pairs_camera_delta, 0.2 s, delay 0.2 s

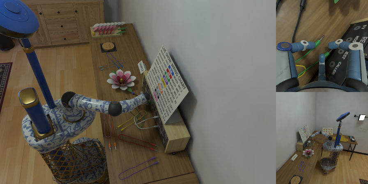R 23 74 1812, -13 14 98, 87 -46 18, 37, tips 0 -28 133, 22 13 133, -22 13 133. Base. Camera 1430, 5 -67 -74

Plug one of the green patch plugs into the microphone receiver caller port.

position x=-4 y=+10 z=+0 rotation rx=+0.9 ry=-0.8 rz=-6.0 grip=-10 thumb thumb_x=+0 thumb_y=+1 thumb_z=-2 index index_x=-7 index_y=-3 index_z=-2 middle middle_x=+6 middle_y=-3 middle_z=-3 | base forward=+0 left=+0 turn_left=+0.0
